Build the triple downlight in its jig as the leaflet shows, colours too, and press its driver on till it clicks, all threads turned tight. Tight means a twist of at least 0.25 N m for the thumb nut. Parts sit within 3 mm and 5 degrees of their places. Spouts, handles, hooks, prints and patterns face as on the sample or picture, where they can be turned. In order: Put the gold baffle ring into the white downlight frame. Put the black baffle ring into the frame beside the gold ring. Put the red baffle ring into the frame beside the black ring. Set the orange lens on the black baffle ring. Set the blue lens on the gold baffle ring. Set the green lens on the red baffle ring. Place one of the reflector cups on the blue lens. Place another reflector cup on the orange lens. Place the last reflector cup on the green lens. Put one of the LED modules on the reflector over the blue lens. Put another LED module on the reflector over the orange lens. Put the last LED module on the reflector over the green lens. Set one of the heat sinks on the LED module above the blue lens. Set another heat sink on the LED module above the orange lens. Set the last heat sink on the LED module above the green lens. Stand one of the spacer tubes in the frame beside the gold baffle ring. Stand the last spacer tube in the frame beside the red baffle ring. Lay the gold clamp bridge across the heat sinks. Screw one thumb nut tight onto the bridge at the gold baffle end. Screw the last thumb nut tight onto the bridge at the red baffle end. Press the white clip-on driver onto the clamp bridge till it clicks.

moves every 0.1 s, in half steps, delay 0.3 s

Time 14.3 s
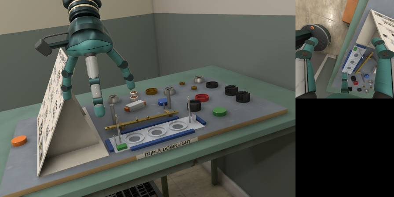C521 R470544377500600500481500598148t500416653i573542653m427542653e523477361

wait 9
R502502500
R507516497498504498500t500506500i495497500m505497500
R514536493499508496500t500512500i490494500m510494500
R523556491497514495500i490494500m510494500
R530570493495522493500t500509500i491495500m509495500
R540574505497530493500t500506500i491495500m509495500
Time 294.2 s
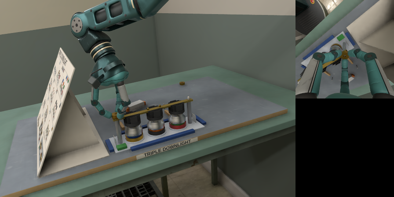C521 R470569411498600503436496577020t500482652i516509651m485509652e516488395

Ri496496499
hold
Rt500504499i497497499m504498499
Rt500501499i499499499m501499499
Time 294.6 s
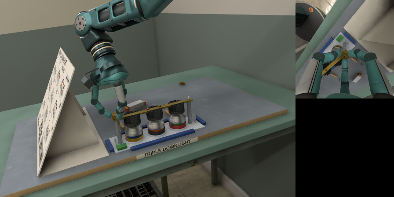C521 R470569411499600502443498582020t500482652i516509652m484509652e516488396

R500500500502496500500t500499500i501500499m499500500
R500498500502488500500t500499500i501501500m499501500
R500498500502476500500t500498500i502501500m498501500
R500498502502454500500t500498500i502501500m498501500
R500498500501432502500t500497500i503502500m497502500
R498498500500412502500i501501500
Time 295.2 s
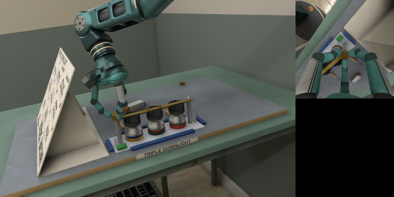C521 R470569411498600503439497579022t500480652i517510651m483510652e516488395

R500500500500398498500
R498498500501394496500t500498500i501500500m498501500
R500500498501392496500i502501501
R500500498501390494500
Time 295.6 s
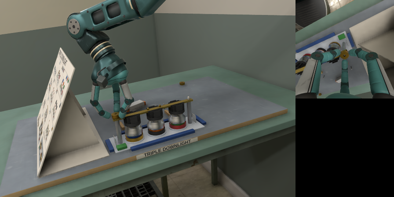C521 R470569411496600502407495538028t500477652i519511651m480511652e512485392

R502502499501390494500t500499500
R500500498503392497500
R502500499502392499500
R502500499502392499500
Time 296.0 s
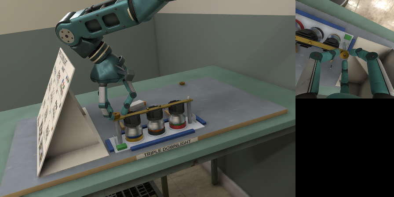C521 R470569411498600500408498461032t500476652i521512652m479512652e516494384

R502500499500390500500
R502500499500390500500
R502500500500392500500
R502500500502392500500
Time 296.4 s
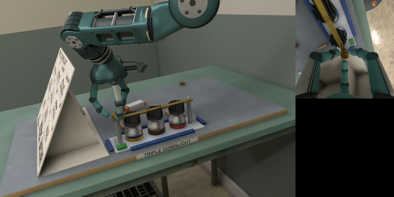C521 R470569411500600500462500408032t500475652i521512652m479512652e529507377

R501500502500394500500
R501502502500404500500
R500502502500418502500
R500502502501440502500
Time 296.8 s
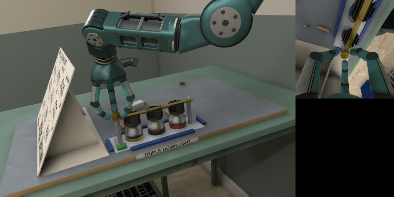C521 R470569411500600500538500408032t500475652i521512652m479512652e541515376

R500500502502460500500
R502502500500480500500
hold
hold
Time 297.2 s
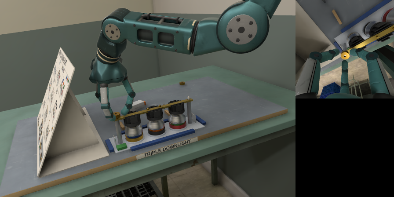C521 R470569411499600500580501440032t500475652i521512652m479512652e546517377

R500500500500500500500
Rt500503500i498499500m501499500
Rt500505500i496498500m503498500
R500500500500502500500
R502500500500510500500t500505500i496498500m503498500
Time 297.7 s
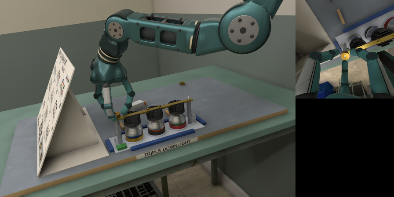C521 R470569411499600500583501444032t500475652i521512652m479512652e546517377

R502500500500522500500i497498500m503498500
R500500498500544500500t500501500i499499500m501500500
R500500498500566500500t500503498i495497498m505497498
R500500498498586500500t500505498i493496497m506496497
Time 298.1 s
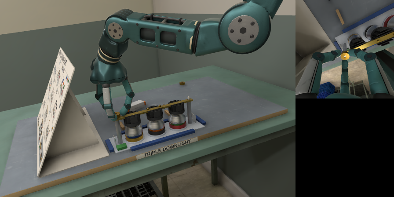C521 R470569411499600500579501438023t500481653i517510652m482510652e546517377

R498498500500602500500t500506497m506496497
R498498500500610498500t500506498
R498498500500610500500
R498498500500608500500
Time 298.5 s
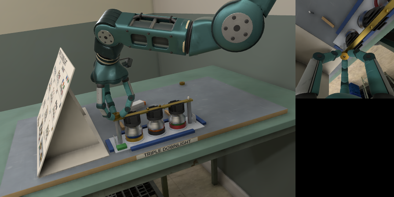C521 R470570411500600500532500405020t500482652i515509652m484509652e540514376

R498498500500610500500
R496498501500610500500
R498498501500610500500
R498498501498610501500
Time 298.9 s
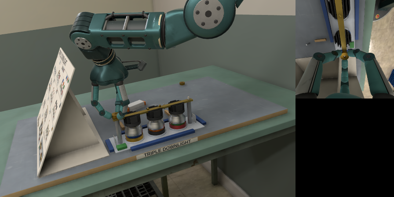C521 R470570411500600500455500411020t500482652i515509652m484509651e526505378

R498498501497610505500
R500498502496610507500
R500496502498610508500
R498496501499610506500
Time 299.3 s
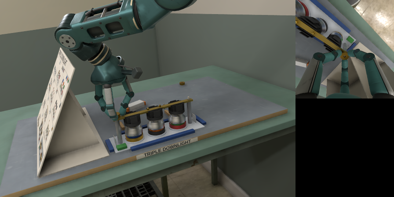C521 R470570411499600500405499469019t500482652i515509652m484509651e514491386

R498498501499608504500
R498498501498598501500
R498498500498584500500
R498498501498562501500i494495497m504497499
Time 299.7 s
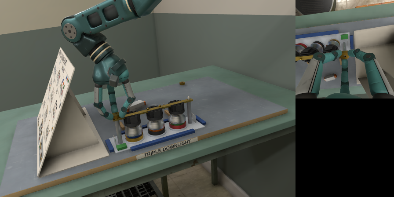C521 R470569411497600503411496545020t500482652i516509653m484509651e512485393

R498500501498542501500
R500500502498522501500
hold
hold
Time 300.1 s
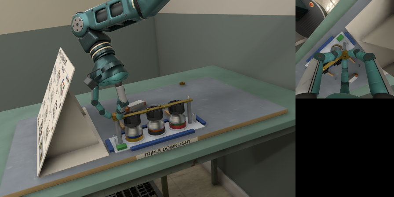C521 R470569411499600503440497580020t500482652i516509653m484509652e516488396

hold
Rt500503499i497498498m502498499
R500498502500498500500t500501500i501500500m501500500
R500498500500488500500t500499500m499501500
R500498500501474502500t500498500i501501500m498501500
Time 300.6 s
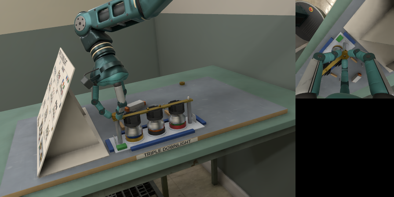C521 R470569411499600503443497582020t500482652i516509653m484509652e516488396

R500498500501454502500t500498499i502501500m498501500
R500498500501434502500t500497500i503502500m497502500
R498498500502414500500t500495500i504503500m496502500
R500500500500400500500t500496500
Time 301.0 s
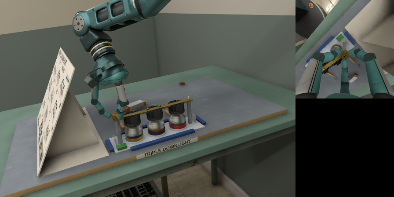C521 R470569411497600503429496570024t500479653i517510653m483510652e515488395

R499500498500392498500
R500500498501392494500
R500500498502392492500
R500500498502390492500
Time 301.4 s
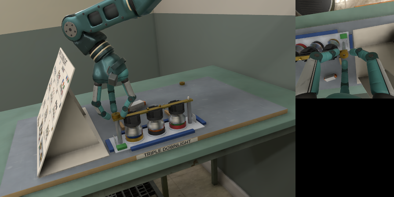C521 R470569411495600500401495509032t500475653i521512653m479512652e513487390

R500500498503390497500
R502500499502392499500
R504502499502392500500
R502500499500392500500
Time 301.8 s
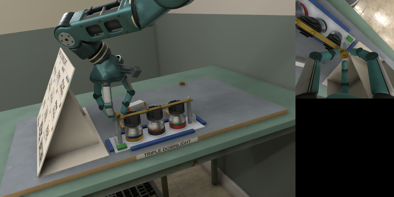C521 R470569411499600500423499436033t500475652i522512653m479512652e518497382

R502500500500390500500
R502500500500390500500
R502502500500392500500
R502500500502394500500
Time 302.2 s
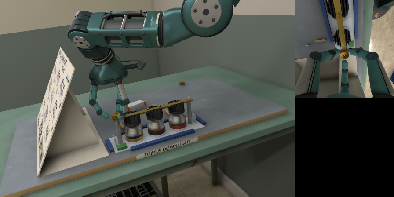C521 R470569411500600500491500400033t500475652i522512653m479512652e532509377

R501500502501404502500
R501500502500418502500
R500502502500440500500
R500502502500460500500
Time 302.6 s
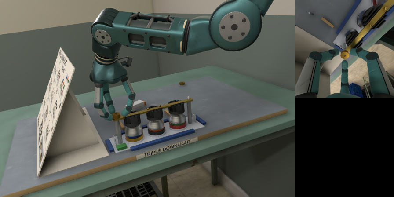C521 R470569411500600500561500421033t500475652i522512653m479512652e543516376

R500502500500480500500
hold
hold
R502500500500500500500
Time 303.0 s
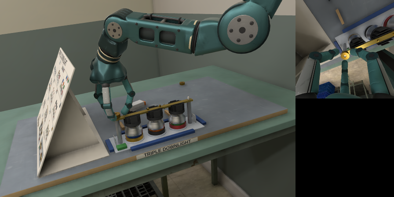C521 R470569411500600500583500444033t500475652i522512653m479512652e546517377

hold
hold
Rt500503500i497498500m502499500
R500500500500502500500t500505500i495497500m504498500
R500500500500510500500t500505500
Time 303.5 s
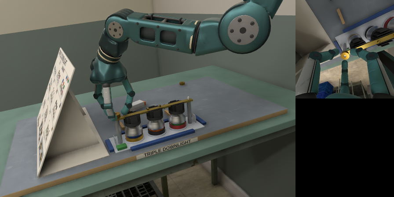C521 R470569411500600500583500444033t500475652i522512653m479512652e546517377

R500500500500520500500t500505500i495497500m504498500
R500500500500538500500t500501500i498499499m501500500
R500500498500558500500t500504498i494497497m505497498
R500500498500580500500t500504498i493496496m507496497
R498500500500592500500t500505498
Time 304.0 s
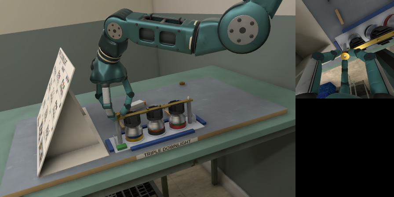C521 R470569411500600500577500436023t500480652i517510653m482510652e545516377

R498500500500598500500i494496497
R498498500500600500500
R498498501500600500500
R498500501500598500500
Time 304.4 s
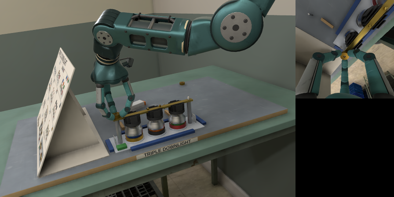C521 R470570411500600500529500404020t500482652i515509652m484509652e538513376

R498498501500588500500
R498498501500574498500
R500498502498554500500
R500498502498536500500
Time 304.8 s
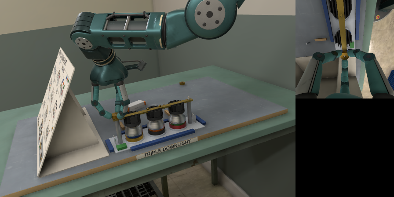C521 R470570411499600501461500408019t500482652i515509652m484509652e526505378

R500500502500520500500
hold
hold
R500498502498510501500
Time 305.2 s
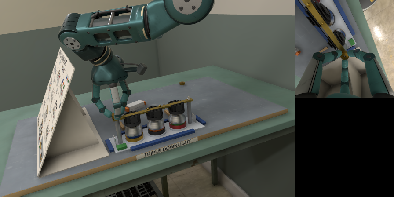C521 R470569411500600501431501428020t500482652i515509652m484509652e520499381

R500498502498522501500
R498500501498538501500
R498500501498552501500
R500498502499560504500
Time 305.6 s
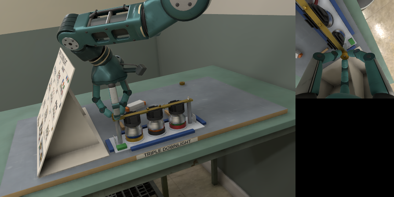C521 R470569411500600501426501432020t500482652i515509652m484509652e519498381

R500498502499558504500
R500498502497548503500
R500498502497532503500
R500498502500518502500
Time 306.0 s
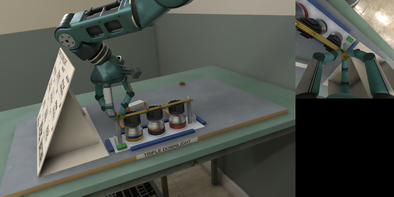C521 R470569411499600501407499463020t500482652i515509652m484509652e514491385

R500498502500506502500
hold
hold
hold
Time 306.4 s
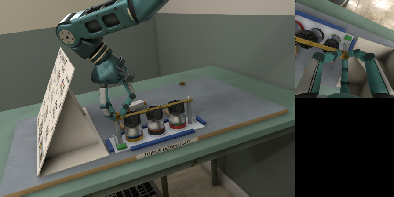C521 R470569411498600501402498483020t500482652i516509652m484509652e513489387

Rt500503499i496497498m504498498
R500500502500498500500t500501500i499499500m501500500
R498498500500488500500t500499500i501500500m499500500
R498498500500472498500t500498500i501501500m498501500
R498498500501450496500t500498500m498501500
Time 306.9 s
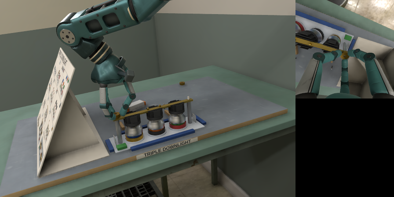C521 R470569411497600500402497482020t500482652i516509652m484509652e513489387

R498500500501428496500t500498499i502501499m497502500
R500500498500406498500t500497499i503502499m497502500
R502500499502390499500t500497500
R504500499502382500500i502501500
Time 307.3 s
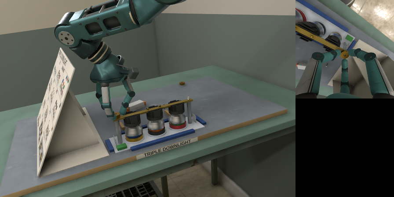C521 R470569412499600500413499450025t500479652i518510652m482510652e516494384

R502500499500382500500m498501501
R502500499500382500500i501501501
R502502500502386500500t500499500
R501502502502398500500
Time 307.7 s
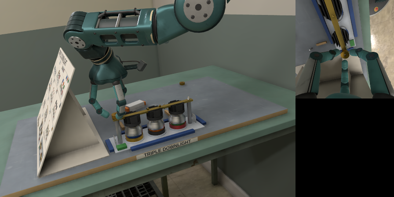C521 R470569411500600499477499403031t500476652i520512652m480512652e530508377

R501502502500412500500
R500502502500434502500
R500504500500456502500
R500502500500478500500
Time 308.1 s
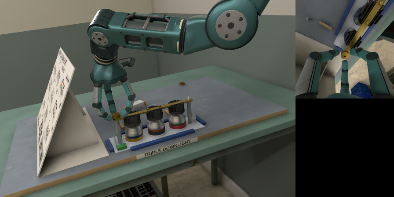C521 R470569411500600500549500413033t500475652i521512653m479512653e541515376

hold
hold
hold
R502500500
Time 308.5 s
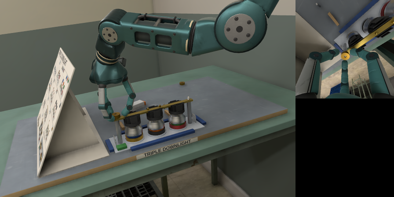C521 R470570411500600500566500425033t500475652i521512653m479512653e544516376

hold
R502502500
hold
hold
hold
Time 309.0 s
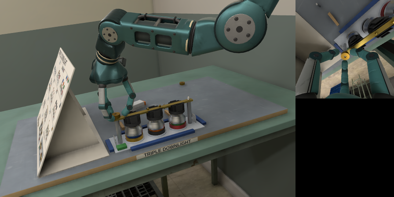C521 R470570411500600500566500425033t500475652i521512653m479512653e544516376

Rt500505500i496497500m505497500
Rt500510500
Rt500507501i495497500
R500500500500502500500t500504500i495497500m505497500
R500500500500504500500t500499500i495497500m501499500
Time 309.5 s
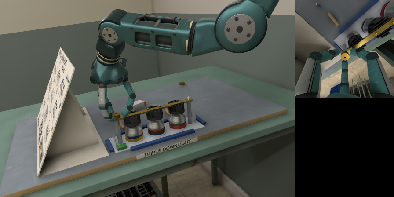C521 R470570411500600500566500425026t500479652i519511653m482511653e544516376

R500500500500506500500t500507496i493496496m509495495
R500500500500510500500t500513494i486492492m516491491
R498500500500516500500t500516492i483490489m519489488
R498500500500526500500m519488488
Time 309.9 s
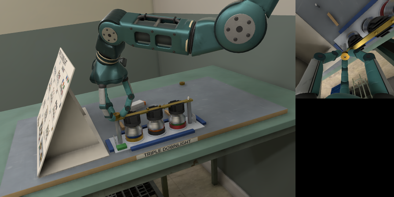C521 R470570411500600500564500423020t500482652i516509653m483510653e544516376

R500498500500538500500t500517491i480488487m522487486
R500498500500548500500t500519490i477486485m524486484
R498498500502556500500t500522488i475485482m527484481
R498498500502558500500
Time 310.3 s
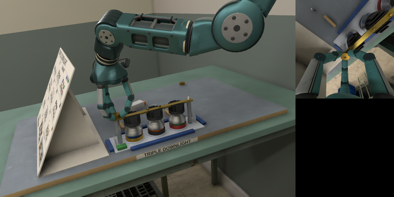C521 R470570411500600500549500413018t500484652i515509652m484509652e542515376

R500498500500560500500t500521488
R500498500500560500500m526484482
R498498500500560500500
R498498500500560500500
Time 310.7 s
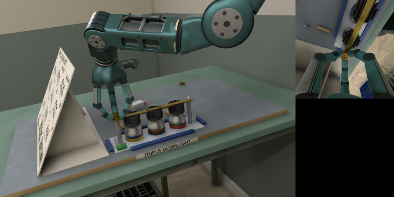C521 R470570411500600500510500401017t500484652i515509652m484509652e536512376

R498498500500560500500
R498498500500560500500
R497498497500560500500
R497498497500560500500
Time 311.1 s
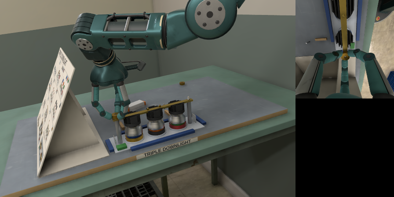C521 R470570412500600501468501405017t500486651i516509652m484509652e528507378

R496498499498560500500
R498498500498560501500
R498498500498558501500
R498498500500550502500
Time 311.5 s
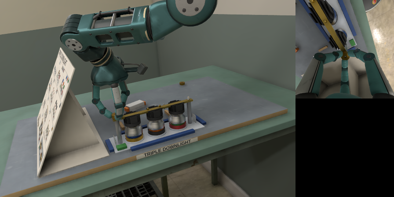C521 R470570411500600501432501427017t500485651i516509652m485509652e520500381

R498498500500536502500
R498498500498520501500
R496498499498508501500
Rt500518490i473484481
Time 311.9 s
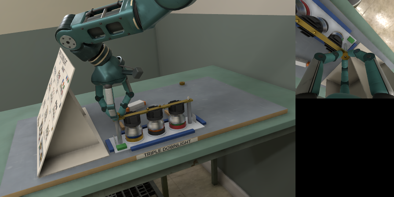C521 R471570412500600501411500454017t500485651i516509652m485509652e515493384

hold
R498500500500500500500
hold
hold
hold
